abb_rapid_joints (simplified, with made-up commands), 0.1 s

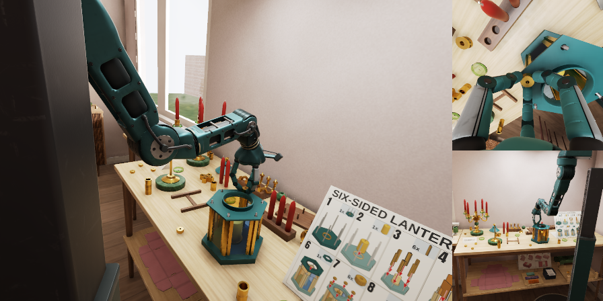R joints 59 22 81 10 -64 164, 344 -413 174, -1 0 -100, -71 71 0, 21, tips 0 -19 152, 16 9 152, -17 10 152. Torso joints 832. Base. Camera -343 -199 544, 93 -18 -33, -16 -98 9
MoveAbsJ [59.3,21.6,81.1,10.0,-64.0,164.3], v10, fine, tool0;
g_MoveTo 21.4;
Set_thumb [0.0,-18.8,152.3];
Set_index [15.9,9.2,152.0];
Set_middle [-17.1,9.9,152.3];
Set_torso [832.1];
Set_base [0.0,0.0,0.0];

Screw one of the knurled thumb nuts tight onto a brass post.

MoveAbsJ [62.7,24.0,78.2,25.6,-71.4,138.7], v800, fine, tool0;
g_MoveTo 22.8;
Set_thumb [0.0,-20.4,151.8];
Set_index [16.2,8.8,151.5];
Set_middle [-17.6,9.6,152.0];
